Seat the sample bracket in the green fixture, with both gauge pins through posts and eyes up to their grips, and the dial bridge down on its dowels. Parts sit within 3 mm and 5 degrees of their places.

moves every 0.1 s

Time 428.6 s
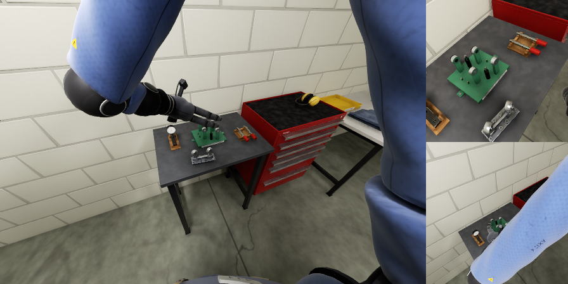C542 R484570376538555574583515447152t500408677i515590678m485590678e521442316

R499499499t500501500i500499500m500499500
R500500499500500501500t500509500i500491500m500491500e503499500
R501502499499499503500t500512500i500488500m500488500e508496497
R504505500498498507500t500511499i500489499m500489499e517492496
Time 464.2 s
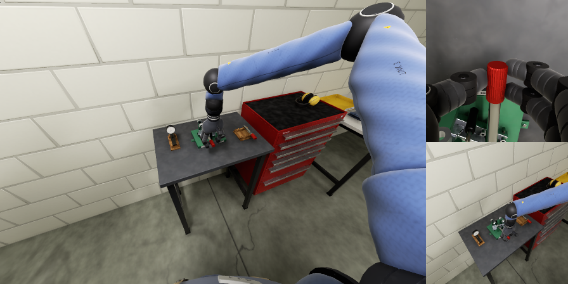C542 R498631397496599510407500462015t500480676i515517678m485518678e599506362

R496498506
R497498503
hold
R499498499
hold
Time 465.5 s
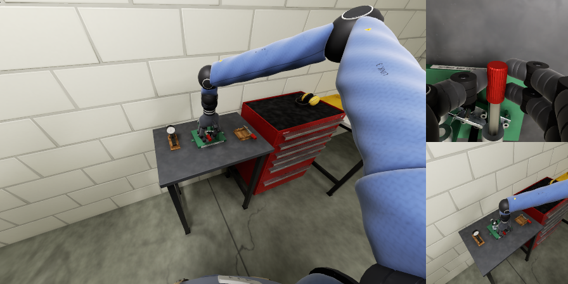C542 R493631410497600509408500462015t500480676i515517678m485518678e591508365

R489498523e485505505
R490498522e485505505
R491497520e486505505
R492497516e489504504
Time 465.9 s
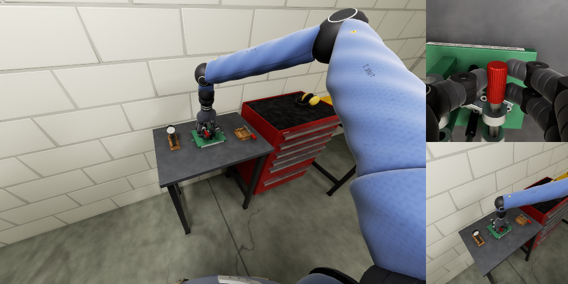C542 R489631420497600509408500462015t500480676i515517678m485518678e584509367

R494497512e491503503
R496497508
R497497504
hold
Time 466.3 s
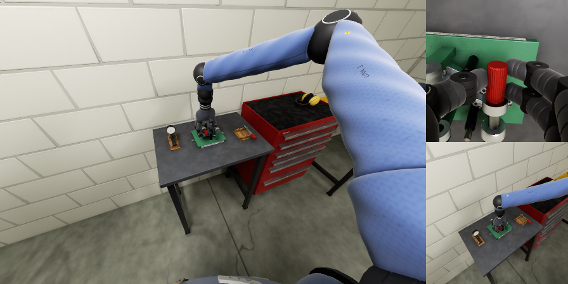C542 R488632423497600509408500462015t500480676i515517678m485518678e582509367

hold
Rt500512496i500491497m500490496
Rt500499500i500499500m500499500
Rt500499500i500501500m500501500
Rt500498500i500503500m500503500
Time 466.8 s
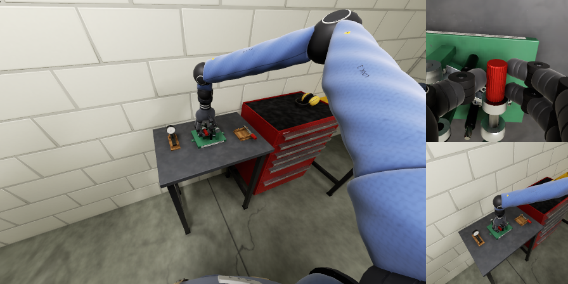C542 R488631423496599510408500462019t500477676i515519678m485520679e581509368

R499499500t500497499i500504499m500504499
hold
Ri500502500m500502500
Rt500501500
hold
Rt500500501i500502500m500502500
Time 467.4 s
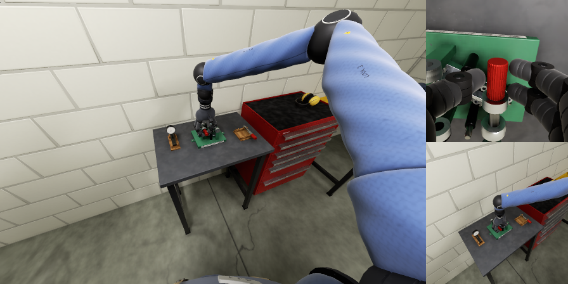C542 R488631423496599510407500462026t500475676i515523678m485524678e582509367

Rt500499501
Rt500498501
hold
R499496498
R499493498
R500487499t500497500i500503500m500502500
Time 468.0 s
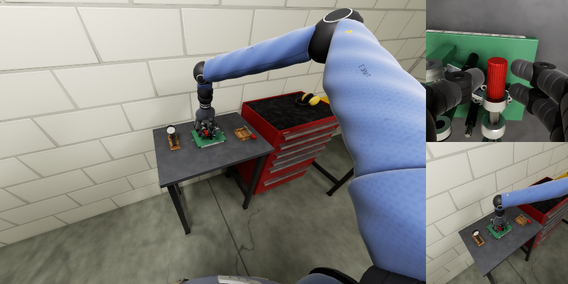C542 R488630423496599510407500462028t500474677i515524678m485525678e582509367

R503479500
R509474500
R518473501e515487492
R529479502499500500500e522490491
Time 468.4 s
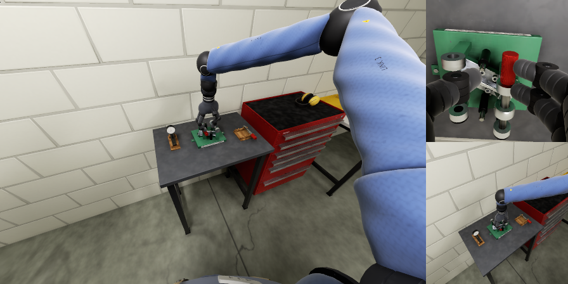C542 R494620424496599510407500462033t500471677i515527678m485527678e586503364

R539486504e529494490
R547494505e534499490
R550498505e536502489
R550501505e535504489
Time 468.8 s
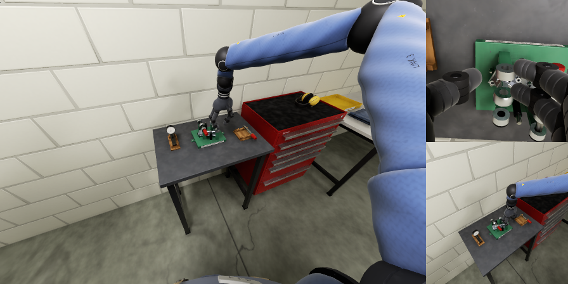C542 R514618427496599509408500462033t500471677i515527678m485527678e601501359

R550504504e534507489
R550507504e533508489
R549510505e531510490
R549513505500501499500e529513491
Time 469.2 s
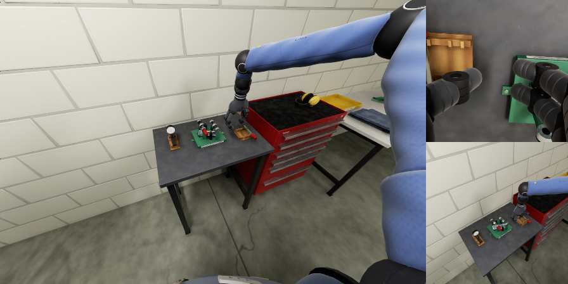C542 R535622430496600509407500462033t500471677i515527678m485527678e616504354

R547517505e527514491
R546520504e526515491
R545521504e524516492
R542520503e521516493
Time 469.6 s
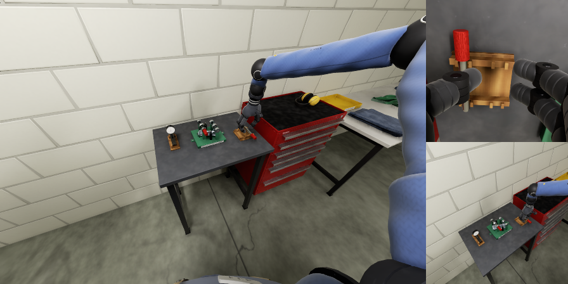C542 R555631432497600509407500463033t500471677i515527678m485527678e627509350

R536518503500500500500e522524494
R527513503500500500500e519526496
R518509501e511519499
R509504500
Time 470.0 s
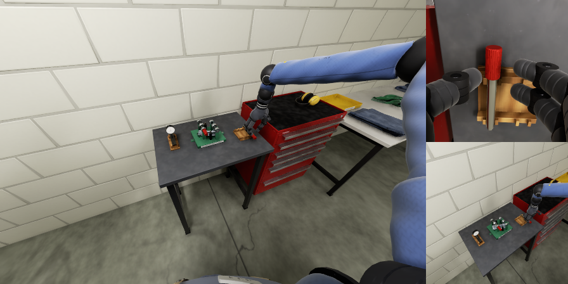C542 R566637433496600508407500463033t500471677i515527678m485527678e635517347

hold
hold
hold
hold
R500502499
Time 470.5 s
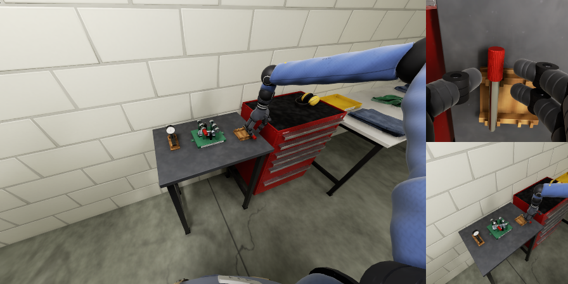C542 R566637433496600509407500463033t500471677i515527678m485527678e636517347

R500505498
R500510497
R500513497
R500515497
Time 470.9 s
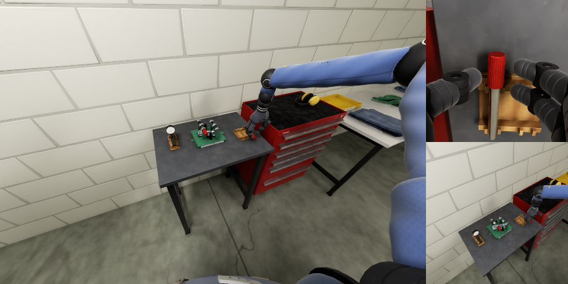C542 R567642433497600509407500463033t500471677i515527678m485527678e636520348

R500514498t500504500i500497500m500496500
R500510499t500505500i500496500m500495500
R499505499t500505500i500496500m500495500
Rt500505500i500496500m500495500
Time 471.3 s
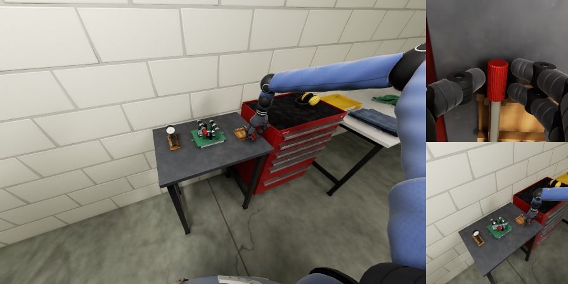C542 R567647433497600508407500463025t500476677i515524678m485523678e636523348

R499499498t500505500i500496500m500495500
Rt500505500i500496500m500495500
R499499499t500499500i500496501m500499500
Ri500499500
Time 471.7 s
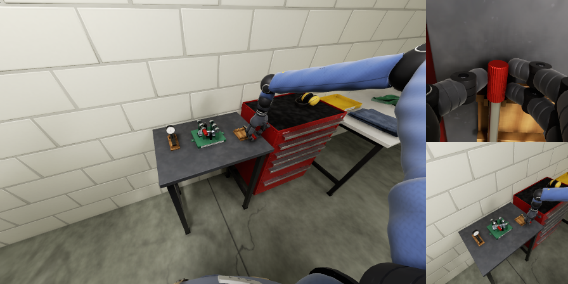C542 R567647433496600509407500463019t500479677i515520678m485520679e636523348

Rt500511496i500494498m500492497
Rt500521492i500488495m500485494
Rt500527488i500483493m500480492
Rt500524489m500479492
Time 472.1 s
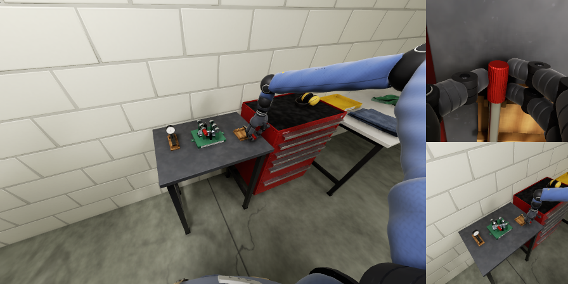C542 R567648433496600509407500463015t500481676i515519678m485519678e636523348

Rt500524489i500482493
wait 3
R499493499
R498488498
R495482494e498491499
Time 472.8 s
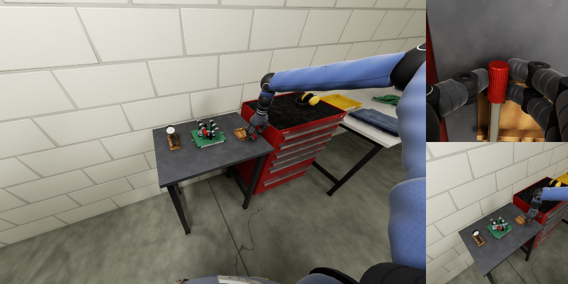C542 R567645432496600508407500463015t500481676i515519678m485519678e637522348

R491478489
R483476482
R477479475
R470483468
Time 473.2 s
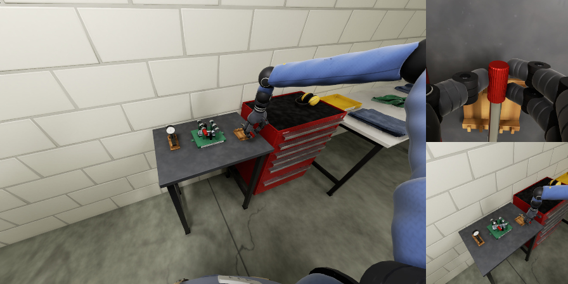C542 R559636424497600509407500463015t500481676i515519678m485519678e637517346

R466489463e499494499
R463491461501500500500e496495501
R463492461e494496503
R463492463500499501500e491497505
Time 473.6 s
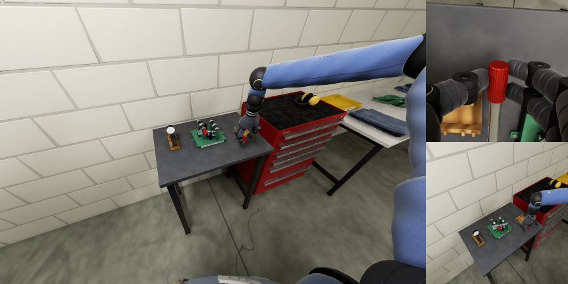C542 R544633408497599510407501463015t500481676i515519678m485519678e635514346

R462493467e488496507
R461495472500500501500e483497510
R460496476e479498513
R463497482e479499513
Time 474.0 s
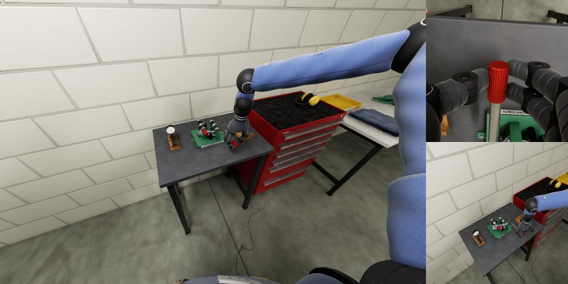C542 R528632397496599511407501463015t500482676i515519678m485519678e627511351

R468497488e480501512
R478498492e486502508
R486498495e494501504
R493498497
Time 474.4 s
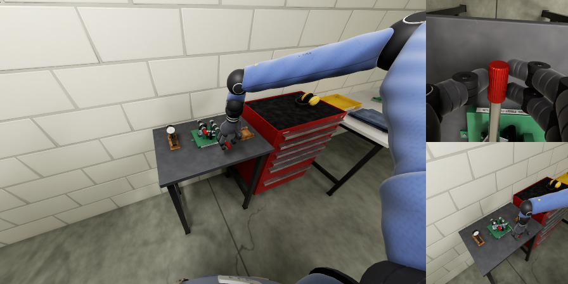C542 R520632394496599510407500462015t500482676i515519678m485519678e620510354

hold
hold
R499497500
R498497501
R497497504501499500500
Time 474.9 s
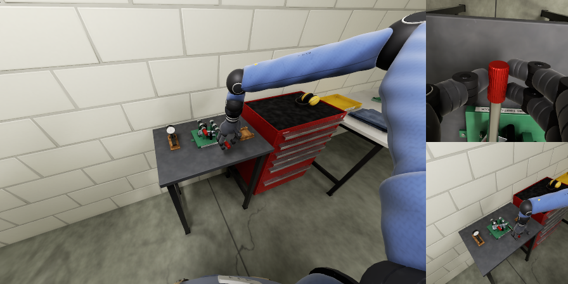C542 R520632395496599510407500462015t500482676i515519678m485519678e620510355

R497497506
R497497507
R496498507
R497498505
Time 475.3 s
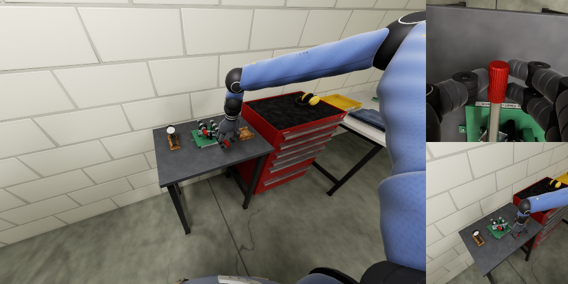C542 R519631398496599510408500462015t500482676i515519678m485519678e618510356

R497498502
hold
hold
hold
R498498502
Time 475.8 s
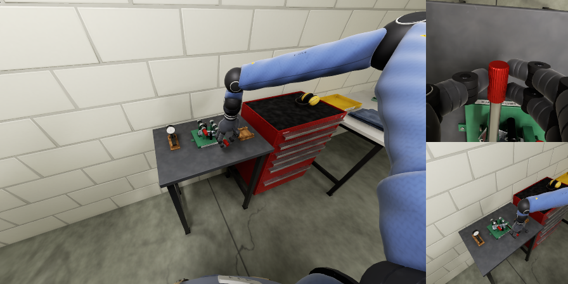C542 R518631399496599511408500462015t500482676i515519678m485519678e618510356

R497498506
R495498511
R493498515t500523490i500481492m500479491
R490498519e486501507
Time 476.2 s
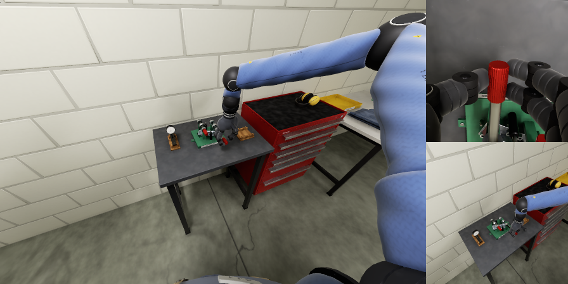C542 R517631403496599510408500462015t500481676i515519678m485519678e615511357

R489498522e486501507
R489498524e484503508
R490498524e484504508
R490497523
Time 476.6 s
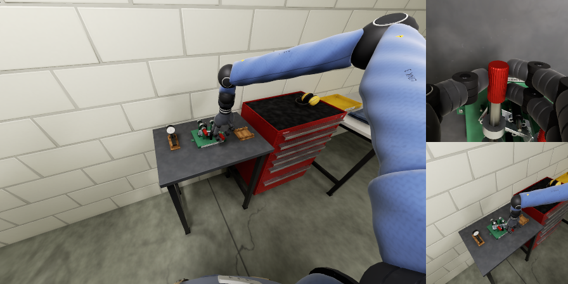C542 R512631414496599510408500462015t500481676i515519677m485519678e608511360

R491497520
R492498516
R494498512
R496497507
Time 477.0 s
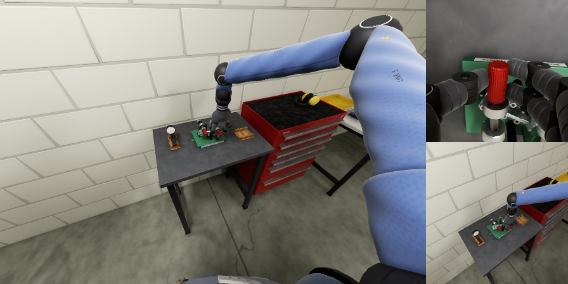C542 R509631421496599510408500462015t500481676i515519677m485519678e603512363

R497497504
hold
hold
R498498501t500517493i500486495m500484494
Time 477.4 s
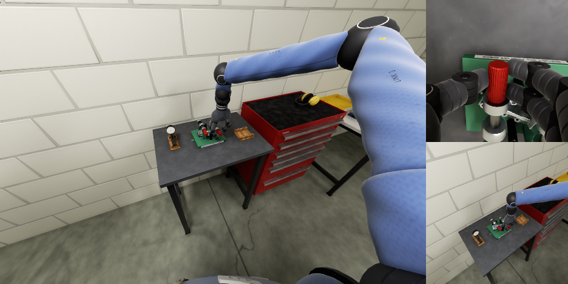C542 R509632422496599510408500462015t500481676i515519677m485519678e602512363

Rt500506498i500495498m500494498
Rt500499500i500501500m500501500
Rt500498500i500502500m500502500
R498498501500500500500t500497500i500503500m500503500
Rt500497500i500504500m500504500
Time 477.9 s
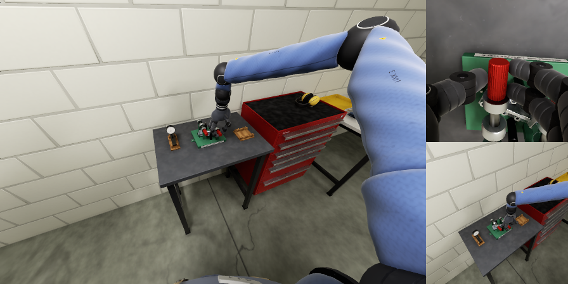C542 R509631423496599510408500462021t500478677i515521678m485522679e602512363

Rt500495500i500504500m500504499
Ri500502500
Rt500498500
Rm500499500
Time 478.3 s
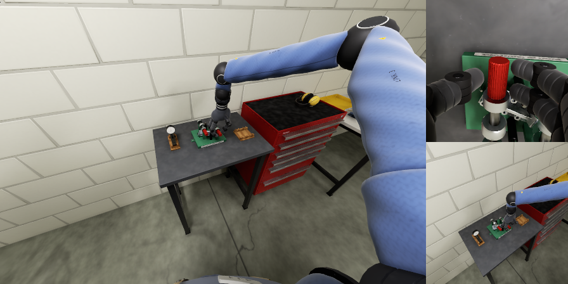C542 R509631423496599510408500462029t500474677i515525678m485525678e602512363

Rm500499500
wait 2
R499495498500499500500
R497489498501497500500t500496500i500505500m500504500
R492481496503491499500t500487500i500513500m500512500
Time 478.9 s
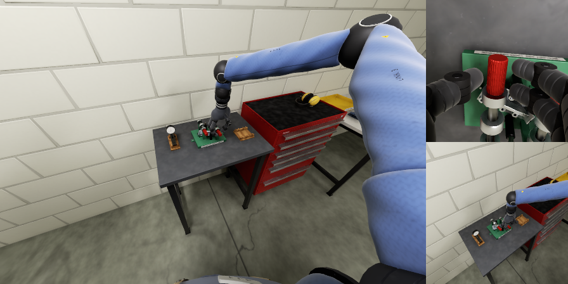C542 R508629422495599511409500458033t500471677i515527678m485527678e602511362

R487475494505484498500t500481500i500519500m500519500e494480495
R480471492508474496500m500515500
R474471490511466494500
R470477490513461492500
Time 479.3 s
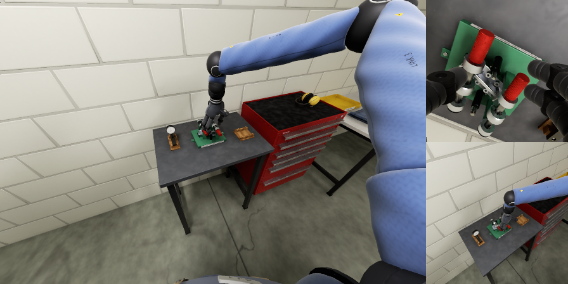C542 R499617420495597523434514426067t500454677i515544678m485544678e599501360

R470484490514459491500e482478496
R470491489515459489500e481478496
R470494489515459488500e481484498
R469496490515459486500e479487499
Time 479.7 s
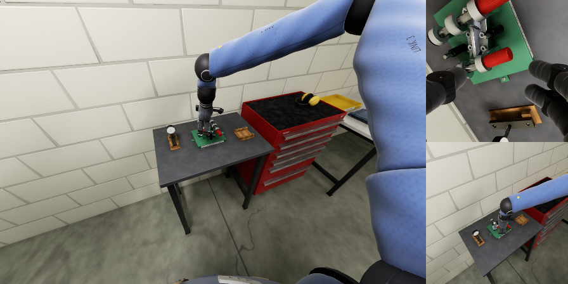C542 R487614416492592539492539408068t500454677i515544678m485544678e590491358

R469498491515459485500e476488499
R467499493516460484500e472488500
R465501494517461482500e467490501
R462503495517462480500e460492502
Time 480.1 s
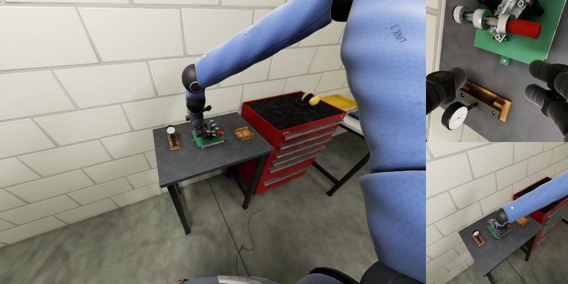C542 R472614414487583554554552434068t500454677i515544678m485544678e576484358

R461504497517464479500e456495502
R460505499518465478500e452495501
R460507500519465477500e452500501
R459507501520466476500e461515508
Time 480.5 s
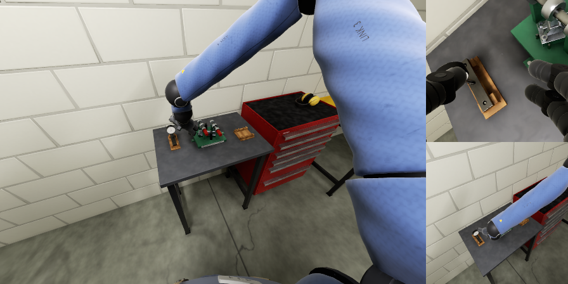C542 R456617415481572567592538486068t500454677i515544678m485544678e556481358

R459508502520467476500e466521510
R463508503519471478500e477526512
R468507502516476482500e483521509
R477505501512482487500e487513505
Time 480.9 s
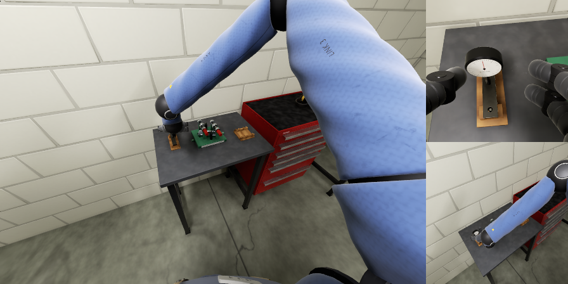C542 R441620416473561574595506530068t500454677i515544678m485544678e544489361

R485502500508488492500e498512506
R493500499e505513507
hold
R499499499
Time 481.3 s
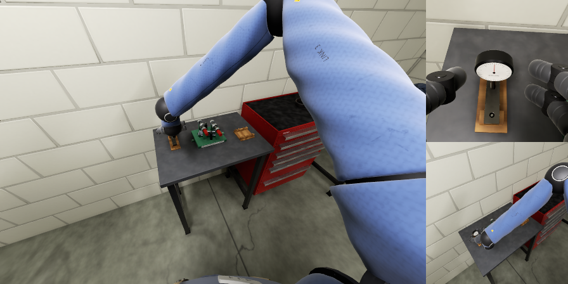C542 R438621416470559575593500537068t500454677i515544678m485544678e543492362

R498499498500500500500
R498499498
hold
R498501501
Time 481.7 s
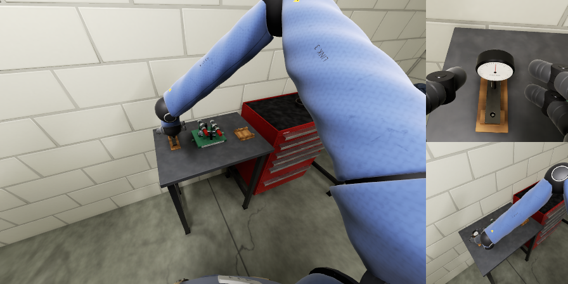C542 R438621416470559575593500537068t500454677i515544678m485544678e543492362

R497502503
R496505505500499500500
R494507507
R494509510
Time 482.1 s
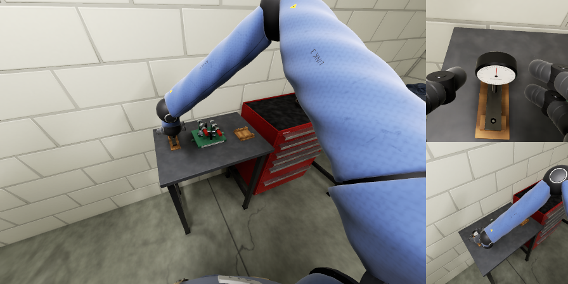C542 R436624419470559575593500537068t500454677i515544678m485544678e542495363

R493510512e504522510
R494508511e510526512
R496507509t500504500i500496500m500496500e510524510
R497504505t500505500i500495500m500495500e506515506
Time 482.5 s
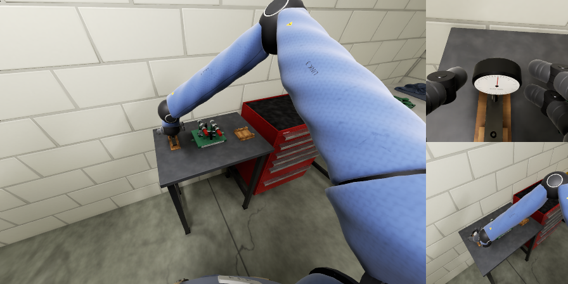C542 R434628424470559575593500537064t500456677i515543678m485543678e544503367

R498502502t500505500i500495500m500495500e502508503
R498499500t500505500i500495500m500495500e501504502
Rt500505500i500495500m500495500e502505502
Rt500505500i500495500m500495500
